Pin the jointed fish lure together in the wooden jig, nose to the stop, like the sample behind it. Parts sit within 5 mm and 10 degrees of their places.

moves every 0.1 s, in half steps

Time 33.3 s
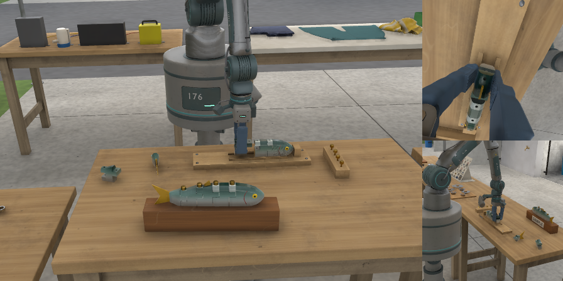C526 R520651540500600500496500600029e513496572

hold
R500496503499500499500
hold
hold
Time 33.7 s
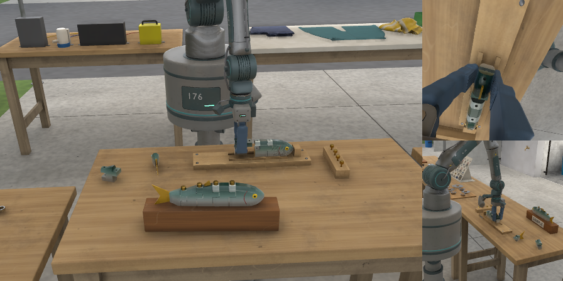C526 R521650541500600500496500600029e513496572

hold
R501506501
R506514500500498500500
R507516502
R507510502
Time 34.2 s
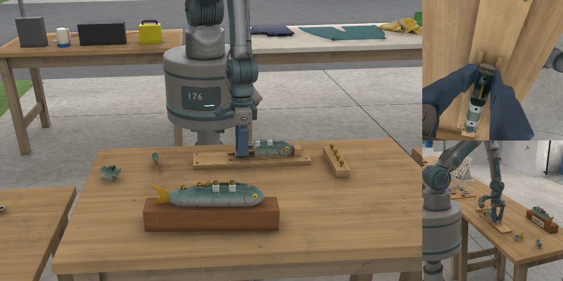C526 R522653540500600500495500600029e514498571

R506504503
R506502503
R510502504
R514500503
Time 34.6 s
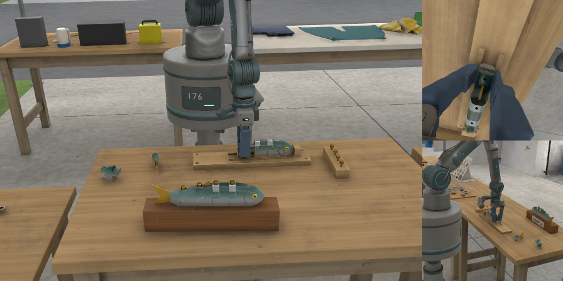C526 R523654540500600500495500600029e515499571

R515500505
R514498503
R510498504
R506498503
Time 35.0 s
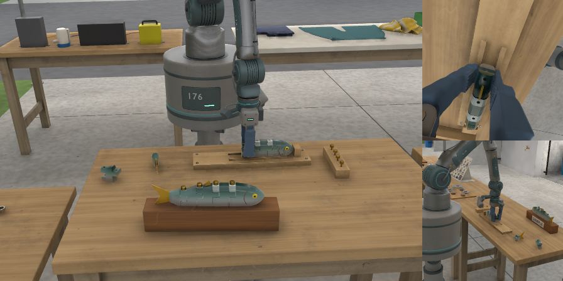C526 R526653540500600500495500600029e518499571

hold
hold
hold
R499498501500500500515
hold
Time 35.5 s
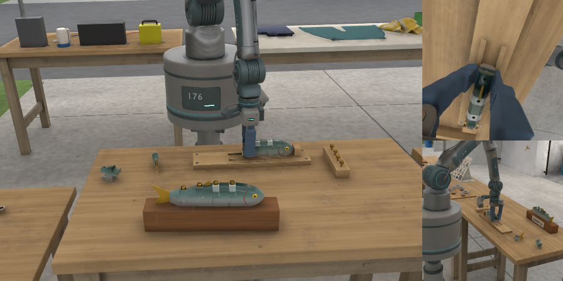C526 R527653541500600500495500600029e518499571

hold
hold
hold
hold
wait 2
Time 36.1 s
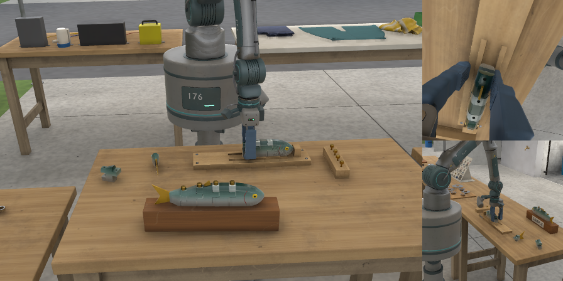C526 R527654540500600500495500600044e518499571

R498482507
R497462508
R497426508
R490396501500502500500
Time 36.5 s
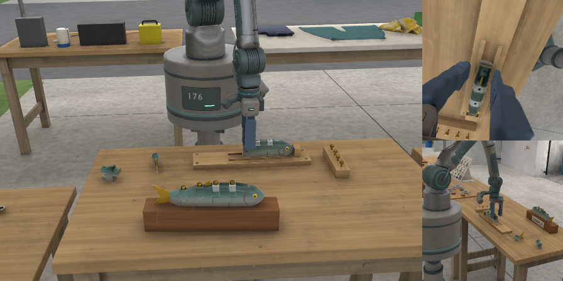C526 R527646541500600500495500600044e516493576

R462388492500504500500
R427404484500506500500
R392446476500510500500
R371488469501512501500
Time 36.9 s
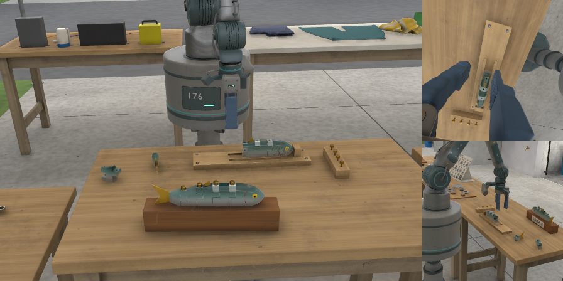C526 R510628538501600500501500600044e505481586

R362512465501512501500
R361516467501512501500
R361514470499512501500
R362514468499510501500
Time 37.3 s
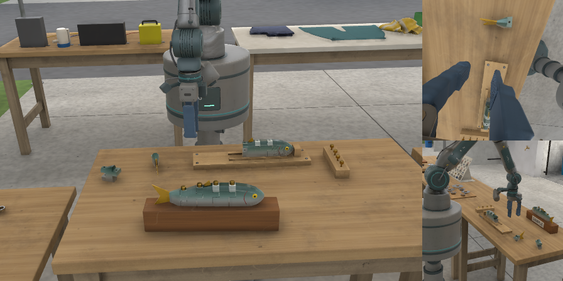C526 R482631530501600500509500600044e489484581

R362516468499512501500
R362516468500512503500
R362516468500512503500
R364516467500512503500
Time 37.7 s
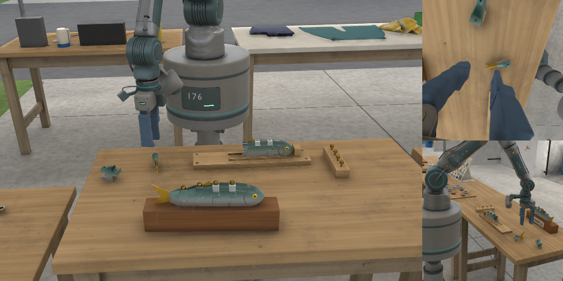C526 R453634523501600500518499598044e472491577

R364518467499512501500
R368518468499512501500
R390526475498510504500
R418532481498506504500
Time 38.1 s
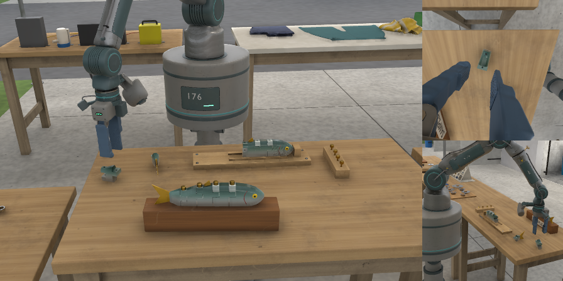C526 R430638518501600500525499597044e457501574

R458534490
R486530497499502501500
R501518501
hold
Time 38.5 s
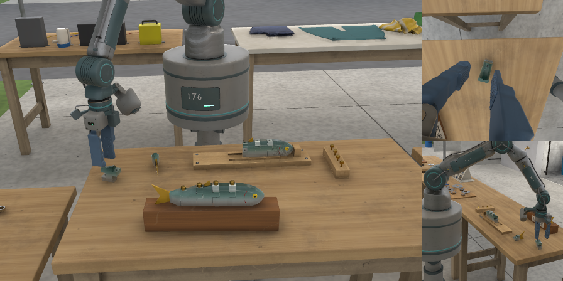C526 R425645516501600500526500597044e453507572

hold
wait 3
R503498500
R506498500
hold
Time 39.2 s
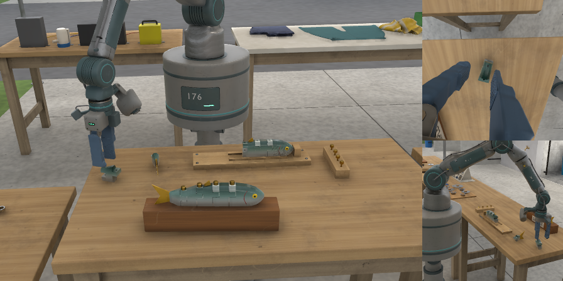C526 R425645516500600500526500597044e454507571

hold
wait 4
R501508501
R501522504
R501538504
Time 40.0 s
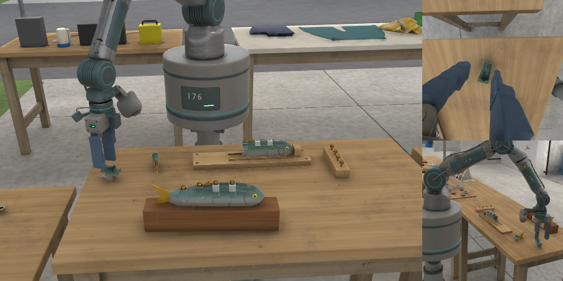C526 R425647516500600500526500597044e453509571

R501544501
R501544501
R501536501
R503522503
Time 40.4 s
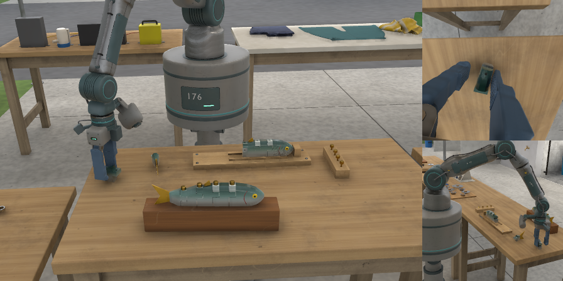C526 R425656516501600500526500597044e452515568

R503512503
hold
hold
R503496500500500500476
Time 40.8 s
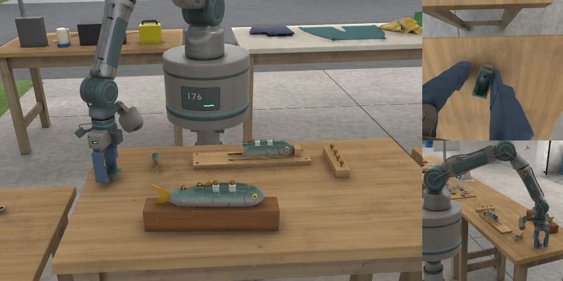C526 R425658516500600500526500597044e451517567

hold
hold
hold
hold
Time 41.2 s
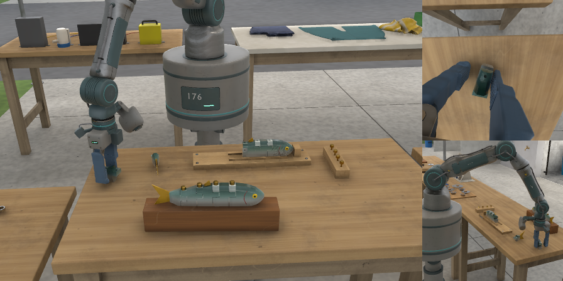C526 R425658516501600500526500597044e451517567

hold
hold
hold
R501496501
R501492501
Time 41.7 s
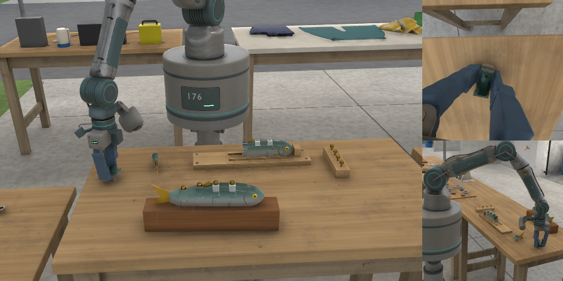C526 R425658516501600500526500597026e451517567

R501484501
R501474501
R503468503
R503470503
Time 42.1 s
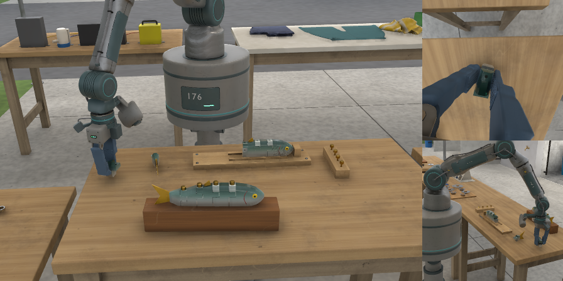C526 R425653516500600500526500597026e452514568

R503476503
R501486501
hold
hold
hold
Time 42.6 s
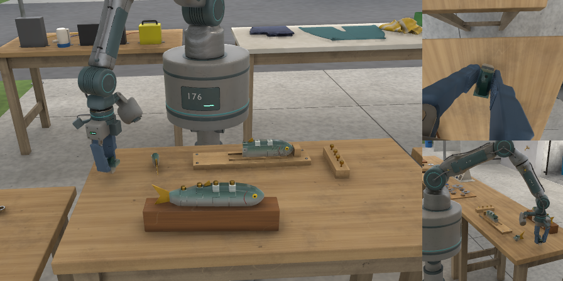C526 R425651516501600500526500597026e452512569

R507480504
R520462506499498501500
R556452516500494500500
R594456526503490500500
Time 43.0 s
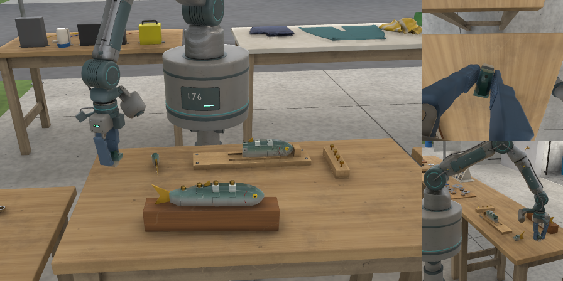C526 R429646518500600499524500597026e456506571

R622466533503488500500
R635478537501488499500
R638486540501488499500
R638488540501488499500
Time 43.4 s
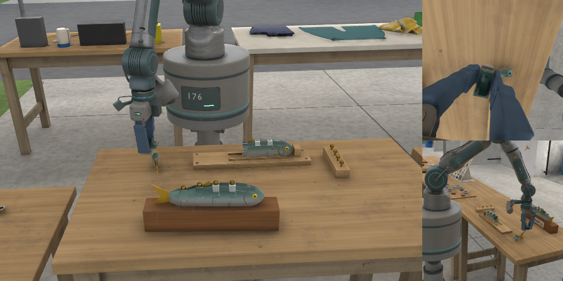C526 R456641525500600500516500599026e471495574

R639488539501488499500
R638488537500488497500
R638488537500488497500
R636490539501488499500
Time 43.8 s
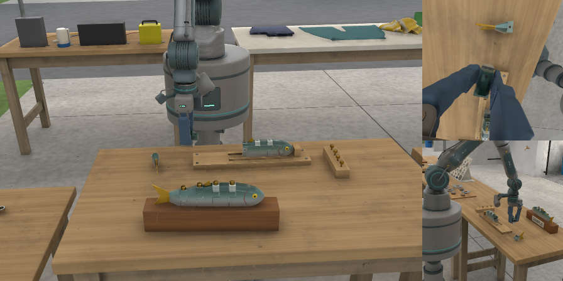C526 R485638532500600500507500600026e489489576

R633498539501488499500
R625512536502488496500
R590540525502492496500
R551562515500496497500
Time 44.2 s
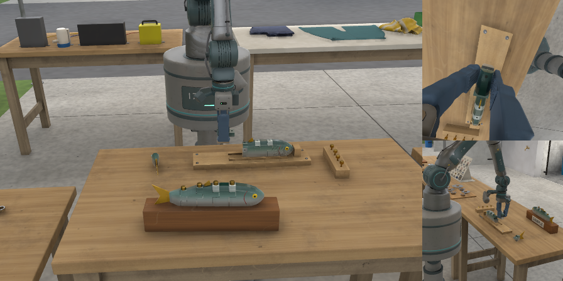C526 R509641539500600501500499600026e504489576

R520558506500498497500
R504538502
R500516503
hold
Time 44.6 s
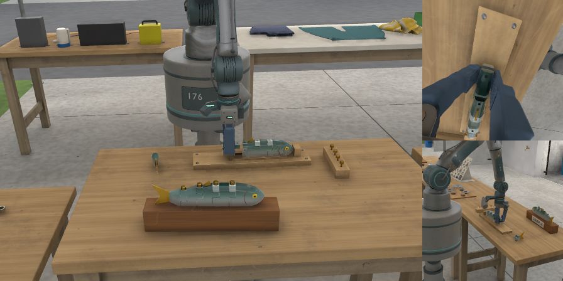C526 R512651539501600501499499600026e507496571

hold
R499498501
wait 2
R496498501
R494498503
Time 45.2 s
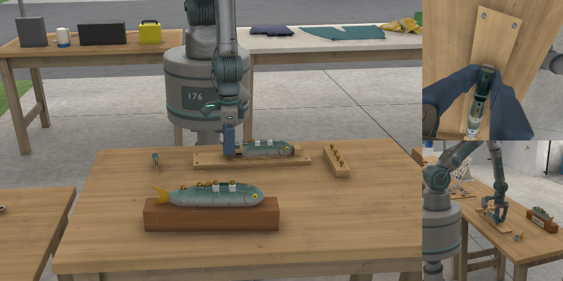C526 R512651539501600501499499600026e507496570

hold
hold
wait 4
R501504501
R506512503500498500500
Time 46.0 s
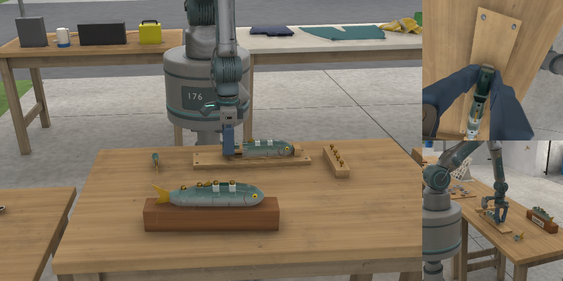C526 R511651539501600501499499600026e507497570

R507514502
R507510502
R506504503
R507502504
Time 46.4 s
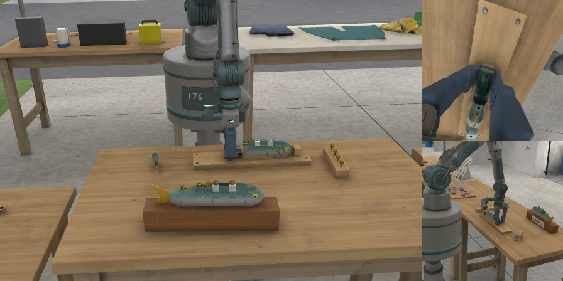C526 R513654539501600501498499600026e508499569

R510502504
R514502503
R514500503
R514500503
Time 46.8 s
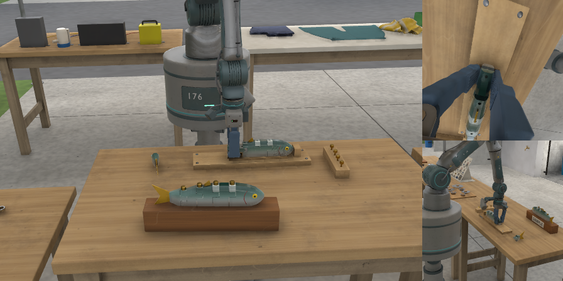C526 R516654539501600501498499600026e510499569

R510498504
R507498504
hold
hold
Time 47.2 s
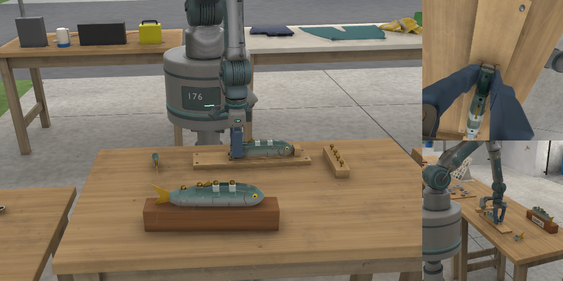C526 R518654540501600501498499600026e511499569

hold
R497498503500500500515
hold
hold
